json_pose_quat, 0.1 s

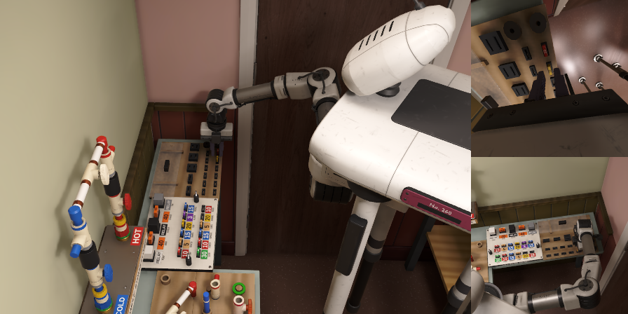R 745 -183 45, 0 1 -100, -84 -55 0, 18. Base. Camera -33 845 1156, 42 -62 -66, -82 -57 1
{"arm": {"position": [0.745, -0.183, 0.045], "rotation": [0.003, -0.880, 0.474, 0.002], "gripper": 0.018}, "base": [0.000, 0.000, 0.000]}

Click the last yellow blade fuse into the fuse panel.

{"arm": {"position": [0.745, -0.183, 0.031], "gripper": 0.011}}
